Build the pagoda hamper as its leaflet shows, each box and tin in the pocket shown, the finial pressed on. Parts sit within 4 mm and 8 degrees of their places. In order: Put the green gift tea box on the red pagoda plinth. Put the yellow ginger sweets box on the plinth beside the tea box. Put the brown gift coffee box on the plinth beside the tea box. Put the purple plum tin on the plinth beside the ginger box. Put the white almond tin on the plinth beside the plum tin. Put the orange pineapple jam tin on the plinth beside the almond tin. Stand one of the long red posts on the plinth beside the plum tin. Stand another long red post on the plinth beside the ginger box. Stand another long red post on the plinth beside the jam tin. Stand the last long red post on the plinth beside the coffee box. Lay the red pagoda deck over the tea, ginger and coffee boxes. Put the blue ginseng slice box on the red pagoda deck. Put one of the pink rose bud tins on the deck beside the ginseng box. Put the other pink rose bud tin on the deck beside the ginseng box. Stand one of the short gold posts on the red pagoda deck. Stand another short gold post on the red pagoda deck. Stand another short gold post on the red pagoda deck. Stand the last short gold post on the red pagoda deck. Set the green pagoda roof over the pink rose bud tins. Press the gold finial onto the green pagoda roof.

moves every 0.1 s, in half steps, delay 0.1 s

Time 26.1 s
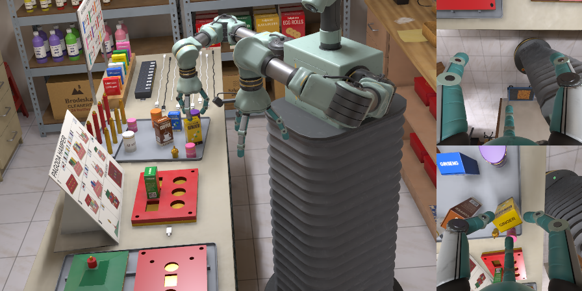C529 R455751762500600500575500434057t500463647i531518646m468518647e492693822 L506701614500600500449500586142t500582647i571459647m429459647e560660573

R502522494500498500500
R502538494
R502546496500498500500
R502542498
R504534500
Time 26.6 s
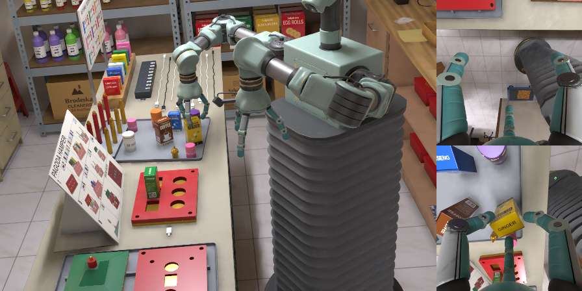C529 R454757762500600500576499435057t500463647i531518646m468518647e491693822 L506701614500600500449500586142t500582647i571459647m429459647e560660573

R504520500
hold
hold
hold
hold
hold
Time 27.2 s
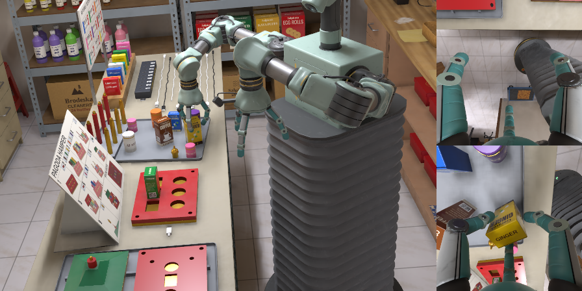C529 R454762762500600500576500435057t500463647i531518646m468518647e490694822 L506701614500600500449500586142t500582647i571459647m429459647e560660573

R502496498
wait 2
Rt500506500i496497500m505498500
hold
Rt500506500m505497500
Rt500506500i496498501m504497500
Rt500506500m504497500
Rt500501500i496498500m502499500
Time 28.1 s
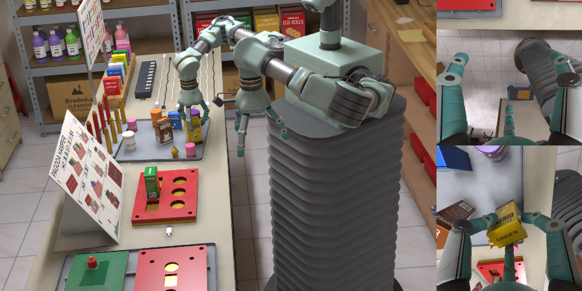C529 R454761762500600500576500435045t500470647i527516647m474515647e490694822 L506701614500600500449500586142t500582647i571459647m429459647e560660573

Rt500504498i496497498m505497498
Rt500509496i490494495m511493495
Rt500515495i484491493m517490493
Rt500515495m517489493
R502486500t500514495m516489493
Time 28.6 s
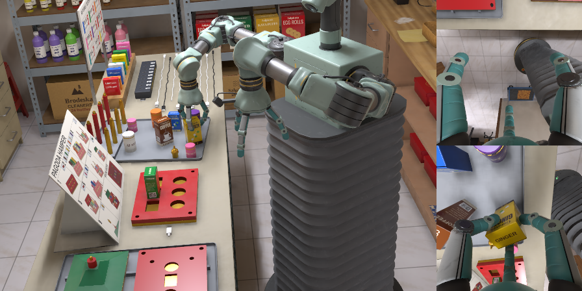C529 R454762762500600500576500435039t500473646i523514646m476515646e490694822 L506701614500600500449500586142t500582647i571459647m429459647e560660573

R502468498
R500444494500498500500m515488493
R497420486500496500500
R488414464500488500500
R477424437500476500500
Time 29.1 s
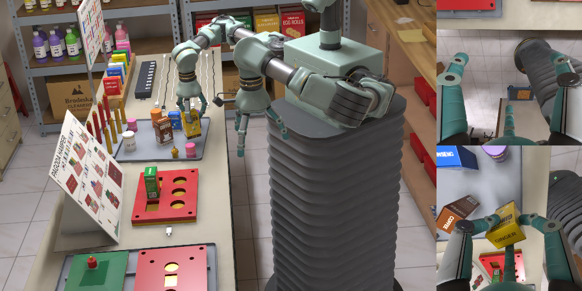C529 R454751760500600500577500436038t500473646i523513645m476515646e490693821 L506701614500600500449500586142t500582647i571459647m429459647e560660573

R462450404500458500500
R450478378502442500500e389496399 Le498500500
R444496362500430502500e388494381
R443502356500422502500m515487493e398488373
R443502356500418502500e410492370
